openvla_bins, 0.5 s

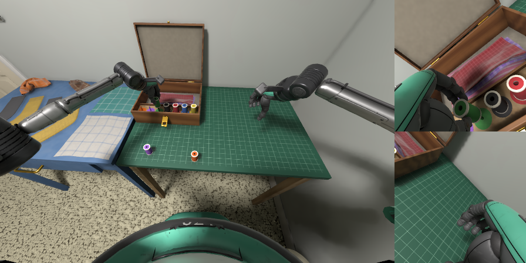R 239 -84 536, 0 60 80, -14 -79 60, 60, tips 15 9 124, 21 84 125, 4 85 126, -13 85 122, -28 87 110. L -207 -158 655, 0 59 81, -9 81 -58, 22, tips 15 -29 124, 23 -66 125, 6 -65 125, -10 -42 56, -22 -42 51. Base. Head 0 48. Camera 546, 0 -61 -79

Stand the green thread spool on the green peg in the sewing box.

128 128 128 128 128 128 160 128 128 128 128 128 128 128 128 128 128 128 128 128 128 128 128 133 134 128 128 128 18 128 128 128 128 128 128 128 128 128 128 128 128 128 128 128 128 128 128 128 128
